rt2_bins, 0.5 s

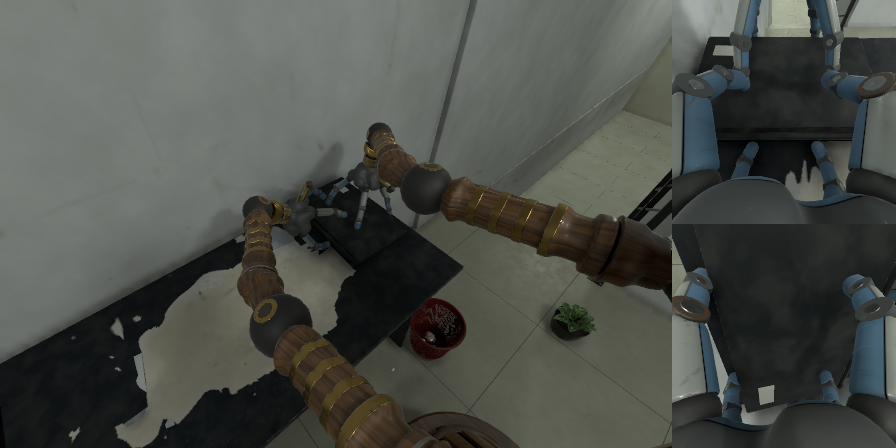R 859 -299 786, 0 25 -97, 70 69 18, 195, tips 0 -118 176, 109 0 179, 0 109 179, -118 -9 175. L 867 -146 816, -4 -79 -61, -72 -40 57, 145, tips 0 80 179, 80 0 179, -6 -84 178, -85 -2 177. Camera 243 340 1620, 52 -45 -72, -65 -76 1

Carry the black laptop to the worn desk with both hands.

0 127 132 132 127 129 129 3 128 135 130 128 128 128 128 128 128 135 135 130 128 122 131 127 128 126 83 128 128 128 128 128 128 129 132 128 133 130 129
